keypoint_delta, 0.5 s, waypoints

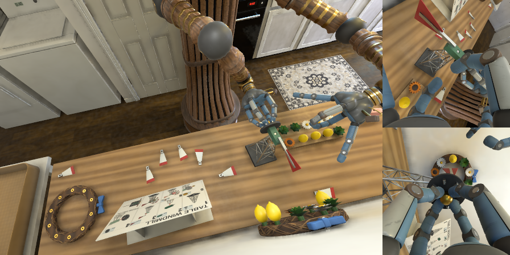R 279 717 386, 26 1 -96, -68 -71 -19, 20, tips 0 -19 179, 20 -1 178, 0 20 179, -20 0 179. L 413 642 320, -74 64 -20, -62 -77 -18, 30, tips 0 24 163, 146 0 158, 0 -25 163, -146 0 157. Base. Camera 1754, -8 88 46, 100 9 0

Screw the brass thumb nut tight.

R500500499494482499505518503t500510495i486500492m500485492r515500492 L500501500503502500498495498t500500500i500500501m500500500r500500500 B500501500
